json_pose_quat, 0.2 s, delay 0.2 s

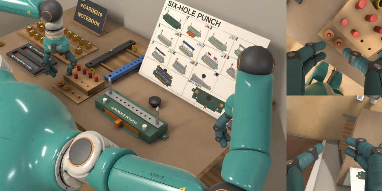R 381 -413 213, 0 0 -100, -25 97 0, 40, tips 0 -29 146, 12 28 146, -12 28 146. L 352 285 79, 0 -1 -100, 65 -76 1, 31, tips 0 25 145, 12 -24 147, -12 -24 147. Base. Camera -252 -721 909, 55 54 -64, 71 -71 1
{"right": {"position": [0.381, -0.413, 0.213], "rotation": [0.001, -0.127, 0.992, 0.001], "gripper": 0.040, "thumb": [0.000, -0.029, 0.146], "index": [0.012, 0.028, 0.146], "middle": [-0.012, 0.028, 0.146]}, "left": {"position": [0.352, 0.285, 0.079], "rotation": [0.006, 0.937, 0.348, -0.003], "gripper": 0.031, "thumb": [0.000, 0.025, 0.145], "index": [0.012, -0.024, 0.147], "middle": [-0.012, -0.024, 0.147]}, "base": [0.000, 0.000, 0.000]}

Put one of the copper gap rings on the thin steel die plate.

{"right": {"index": [0.012, 0.028, 0.147], "middle": [-0.012, 0.028, 0.147]}, "left": {"position": [0.356, 0.306, 0.048], "rotation": [0.000, 0.950, 0.312, 0.000], "index": [0.012, -0.023, 0.147], "middle": [-0.012, -0.023, 0.147]}}
